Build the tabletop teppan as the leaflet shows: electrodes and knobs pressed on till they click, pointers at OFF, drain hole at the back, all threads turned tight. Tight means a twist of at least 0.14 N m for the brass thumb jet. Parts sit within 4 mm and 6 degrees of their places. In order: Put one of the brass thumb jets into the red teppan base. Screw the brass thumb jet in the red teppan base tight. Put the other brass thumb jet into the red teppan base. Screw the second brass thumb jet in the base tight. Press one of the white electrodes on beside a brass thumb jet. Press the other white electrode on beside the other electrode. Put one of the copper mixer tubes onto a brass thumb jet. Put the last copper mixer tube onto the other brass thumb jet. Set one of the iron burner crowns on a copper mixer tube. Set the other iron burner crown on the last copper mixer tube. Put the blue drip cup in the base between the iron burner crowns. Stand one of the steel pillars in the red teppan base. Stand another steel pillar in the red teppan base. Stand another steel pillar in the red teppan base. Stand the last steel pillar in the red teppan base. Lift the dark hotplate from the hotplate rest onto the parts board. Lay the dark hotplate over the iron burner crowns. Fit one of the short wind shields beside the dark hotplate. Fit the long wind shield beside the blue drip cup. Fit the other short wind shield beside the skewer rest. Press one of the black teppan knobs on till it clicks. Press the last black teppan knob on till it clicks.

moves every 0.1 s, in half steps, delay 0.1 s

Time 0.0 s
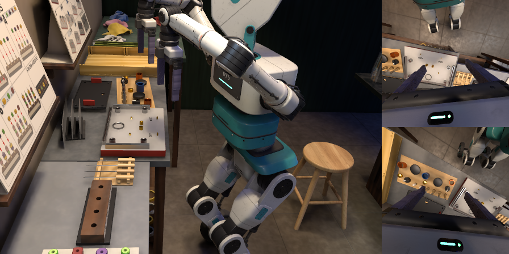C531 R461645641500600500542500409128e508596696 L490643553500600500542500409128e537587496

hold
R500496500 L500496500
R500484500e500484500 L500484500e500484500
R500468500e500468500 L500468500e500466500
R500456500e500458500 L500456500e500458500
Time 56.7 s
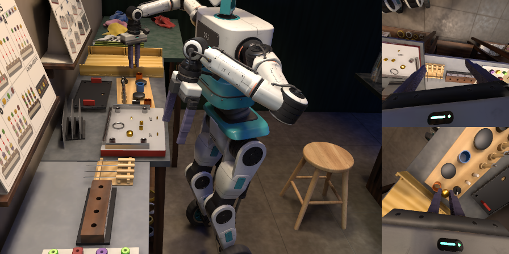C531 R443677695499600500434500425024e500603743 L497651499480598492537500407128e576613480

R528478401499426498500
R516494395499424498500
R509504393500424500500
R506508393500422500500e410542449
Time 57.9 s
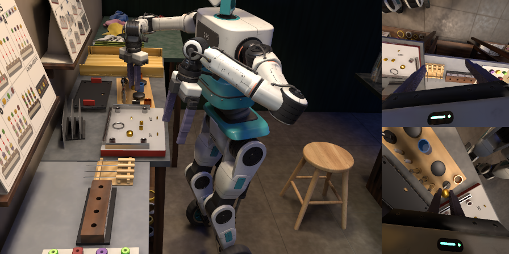C531 R450678624500600501588500452024e453626697 L497651499480598492537500407128e575613480

R506510393498422501500e469500397
R507510394498422501500
R507514394498422501500
R505520398497426500500
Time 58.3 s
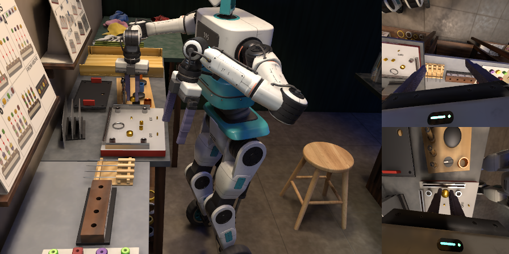C531 R451681601500600501599500511024e448626674 L497651499480598492537500407128e575613480

R505526419497444500500
R501528448498462501500
R500518474498480501500
R499506493
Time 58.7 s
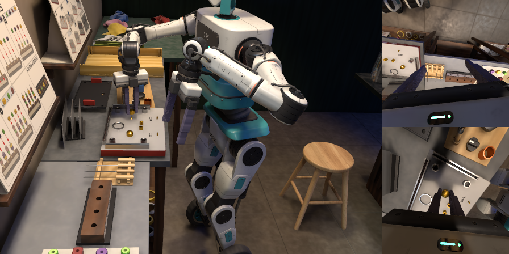C531 R452686588500600501591499542024e448628662 L497651499480598492537500407128e576613480

hold
hold
R500508503
R500516503
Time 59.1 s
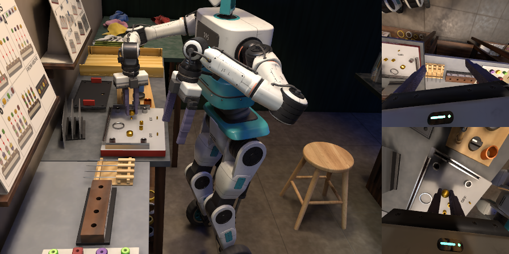C531 R452687588500600500591500542024e449628662 L497651499480598492537500407128e576613480

R498522501
R498522501
R500512500
R501504502500500500500
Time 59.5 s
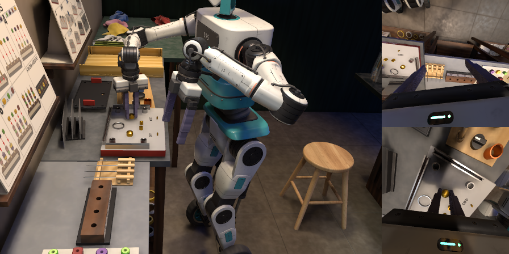C531 R452691588500600500591500542024e449630663 L497651499480598492537500407128e576613480

hold
hold
R501502502500548500500
R501502502500598500500
R501502502500614500500
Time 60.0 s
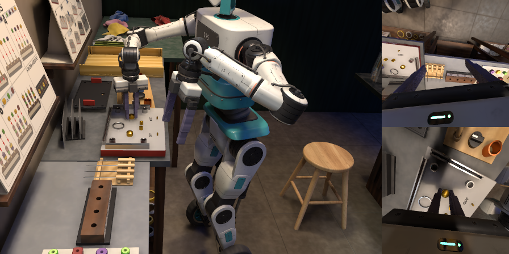C531 R452691588500600500598500518024e450632663 L497651499480598492537500407128e576613480

R500502500500616500500e504514499
R500502500499616498500
R500502500499616498500
R500502500500616500500
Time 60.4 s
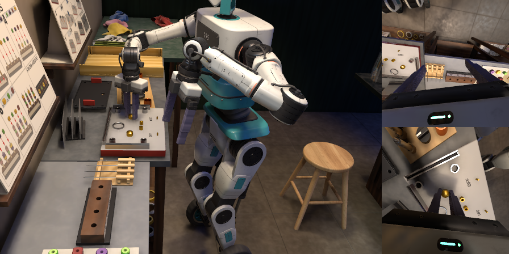C531 R452691588500600500576500435024e451636662 L497651499480598492537500407128e576613480

R500502500499616498500e502502499
R500502500499616498500e498494501
R500502500499616498500
R498502501499614498500e500502500
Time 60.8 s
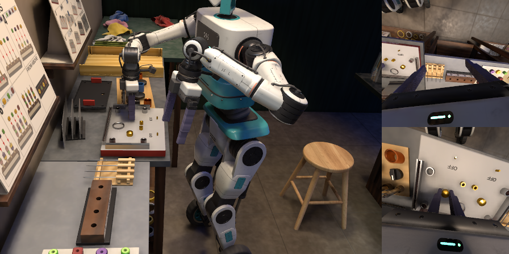C531 R452691588499600500498500400024e452637661 L497651499480598492537500407128e576612480

R498502501499614498500
R498502501499616498500e504512499
R498502501499608498500
R498502501500566500500
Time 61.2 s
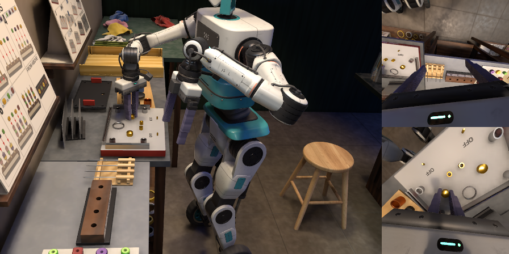C531 R452691588500600500422500437024e452639661 L497651499480598492537500407128e576613480

R498502501500522500500
hold
hold
R500502503500500500510
hold
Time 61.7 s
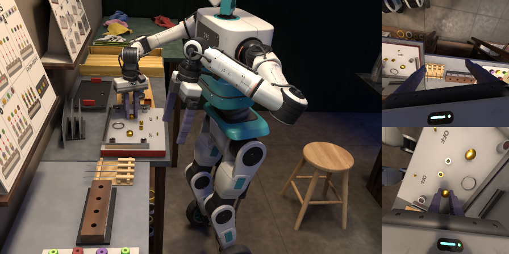C531 R452691588500600500412500453024e453640661 L497651499480598492537500407128e576613480

hold
hold
R499498498500474500500
R499498498500430500500
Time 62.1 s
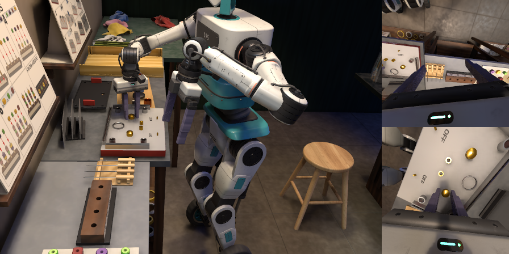C531 R452691588500600500416500446034e452639661 L497651499480598492537500407128e576613480

R500500500500400500500
R500500500498392501500e491476505
R500498500498390501500
R500500500501390502500
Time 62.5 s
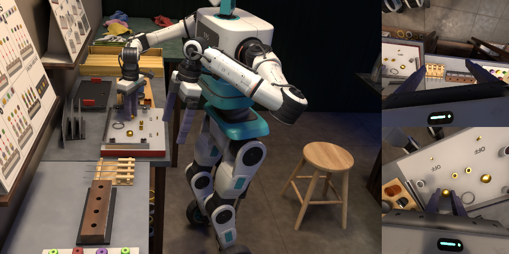C531 R452691588500600500480499402034e451635662 L497651499480598492537500407128e576612480

R500500500501392502500
R500500500500392500500
R500500500500390500500e493478503
R502500499500390500500
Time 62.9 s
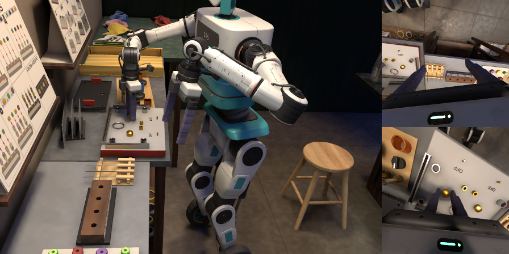C531 R452691588500600500559500419034e449631663 L497651499480598492537500407128e576613480

R500500500500392500500
R500500500500392500500
R500498500500390500500
R500500500500390500500e496482501
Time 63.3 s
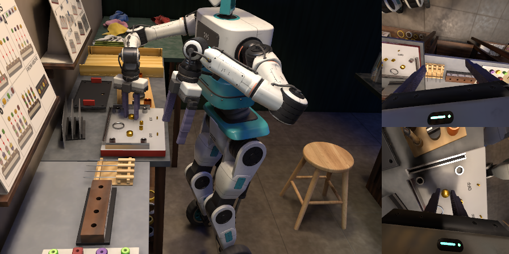C531 R452691588500600500600500490034e448628663 L497651499480598492537500407128e576613480

R500502500500390503500
R500500500500390503500
R500500500500392500500
R500498500500392500500
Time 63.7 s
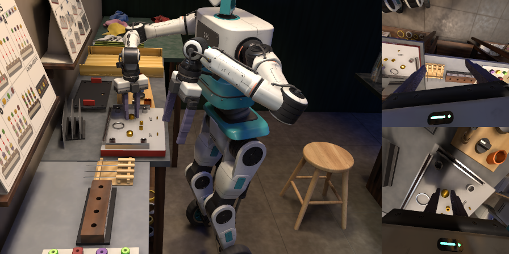C531 R452691588500600500574500568034e448625663 L497651499480598492537500407128e576613480

R500500500500390500500
R500500500500390500500e497484500
R500500500500390500500
R500500500498392501500
